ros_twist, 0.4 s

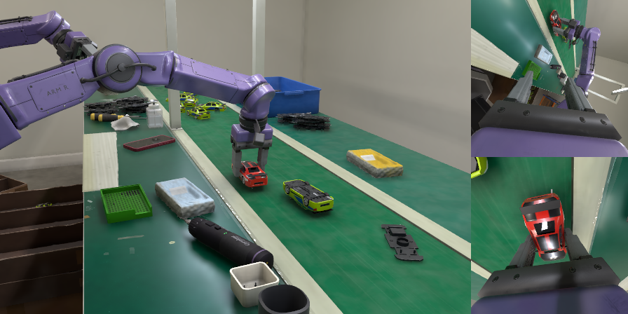R 614 -534 37, 14 15 -98, -71 71 0, 58. L 535 -116 273, -12 -83 -55, -8 -54 84, 64. Camera -355 -985 419, 85 43 -31, 45 -89 -1

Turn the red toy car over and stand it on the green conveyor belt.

right_twist: {linear: {x: 0.001, y: 0.000, z: -0.016}, angular: {x: 0.00, y: 0.00, z: 0.00}}
right_gripper: {position: 0.048}
left_twist: {linear: {x: 0.000, y: 0.000, z: 0.000}, angular: {x: 0.00, y: 0.00, z: 0.00}}
left_gripper: {position: 0.064}
